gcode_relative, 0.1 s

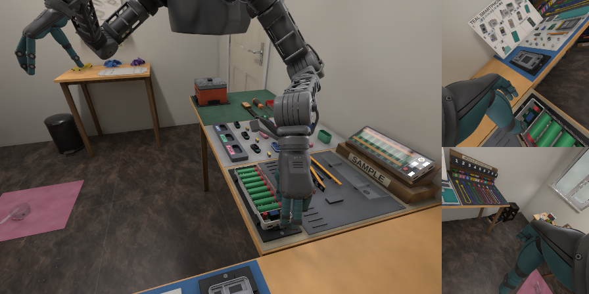R 529 -36 313, 0 0 -100, 100 0 0, 96, tips 15 -12 123, 21 106 124, 4 106 125, -13 107 122. L 324 591 59, -4 -2 -100, -74 -67 4, 58, tips 15 -11 125, 24 -84 126, 6 -85 125, -10 -40 66. Base. Camera 659 715 431, -61 -58 -53, -69 73 0

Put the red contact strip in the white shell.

T2 G91 G1 X-15.6 Y-4.5 Z0.1 A0.3 B-0.1 C-5.6 S38.2
T2 M100 (thumb) 0.0 -2.1 0.1
T2 M100 (index) 0.0 4.1 0.1
T2 M100 (middle) 0.0 4.9 0.2
